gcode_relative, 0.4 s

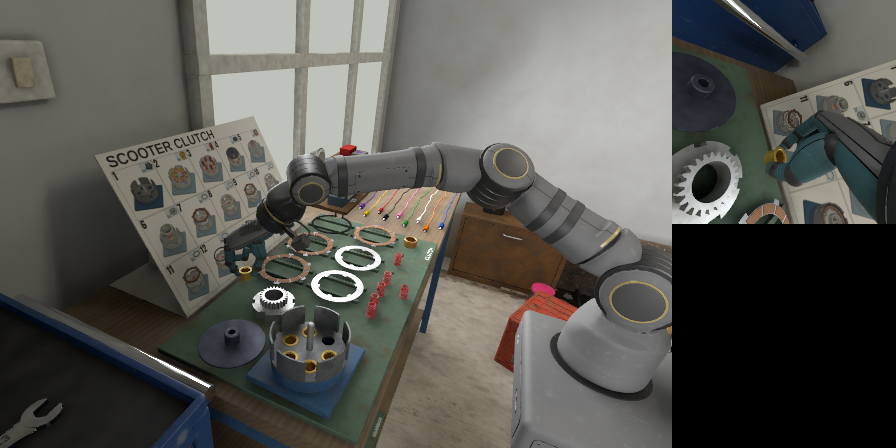R 664 166 886, 9 -16 -98, 86 51 0, 7, tips 13 25 104, 13 52 105, 5 37 57. Base. Camera 303 620 1279, 35 -82 -45, -90 -42 7

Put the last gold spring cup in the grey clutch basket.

G91 G1 X-51.3 Y15.8 Z13.3 A-0.5 B-0.9 C-16.4 S0.0
M100 (middle) 0.1 0.1 -1.5
